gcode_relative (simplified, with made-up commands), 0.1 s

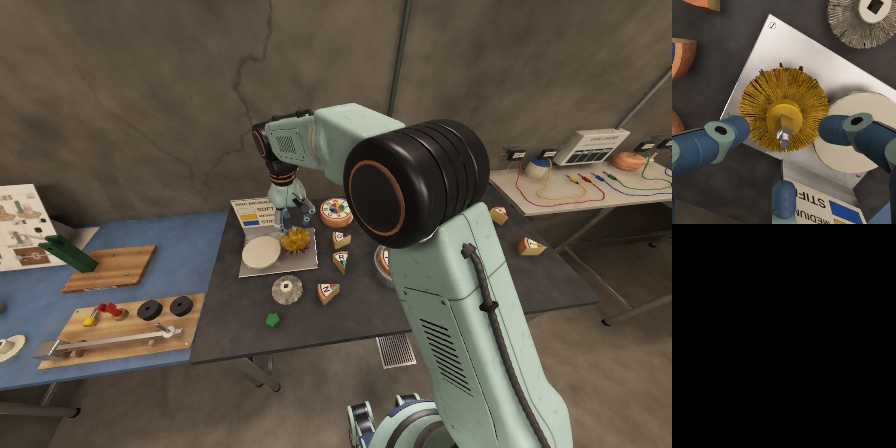R 511 257 155, -1 0 -100, 3 100 0, 53, tips 0 -34 147, 30 17 146, -30 17 147. Base. Camera 52 198 628, 67 -10 -73, -15 -99 0

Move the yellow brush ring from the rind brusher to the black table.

G91 G1 X-0.8 Y0.3 Z-3.5
